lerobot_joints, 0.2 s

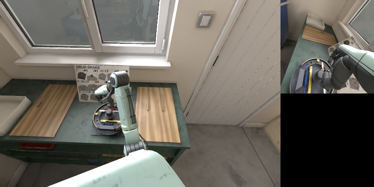R joints -86 31 108 28 -110 -24, 9 563 209, -5 -7 -100, -61 79 -3, 24, tips 22 26 129, 22 86 131, 8 53 89, -14 48 80. Torso joints 625. Base. Head 70 48. Camera 57 74 804, 23 63 -74, 94 -34 0
{"j1.pos": -86.4, "j2.pos": 30.7, "j3.pos": 107.7, "j4.pos": 27.6, "j5.pos": -110.4, "j6.pos": -23.5, "grip.pos": 21, "thumb_x.pos": 22.1, "thumb_y.pos": 26.3, "thumb_z.pos": 129.0, "index_x.pos": 22.4, "index_y.pos": 85.8, "index_z.pos": 130.5, "middle_x.pos": 8.1, "middle_y.pos": 52.6, "middle_z.pos": 89.3, "ring_x.pos": -13.5, "ring_y.pos": 48.4, "ring_z.pos": 79.9, "t1.pos": 625.0, "forward.pos": 0.0, "left.pos": 0.0, "turn_left.pos": 0.0, "pan.pos": 70.0, "tilt.pos": 48.0}

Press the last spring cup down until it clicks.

{"j1.pos": -85.0, "j2.pos": 33.6, "j3.pos": 96.2, "j4.pos": 34.3, "j5.pos": -108.7, "j6.pos": -31.9, "grip.pos": 12, "thumb_x.pos": 22.3, "thumb_y.pos": 31.8, "thumb_z.pos": 128.2, "index_x.pos": 23.3, "index_y.pos": 75.8, "index_z.pos": 130.6, "middle_x.pos": 8.1, "middle_y.pos": 52.6, "middle_z.pos": 89.1, "ring_x.pos": -13.6, "ring_y.pos": 48.4, "ring_z.pos": 79.3, "t1.pos": 625.1, "forward.pos": 0.2, "left.pos": 0.0, "turn_left.pos": 0.0, "pan.pos": 70.0, "tilt.pos": 48.0}
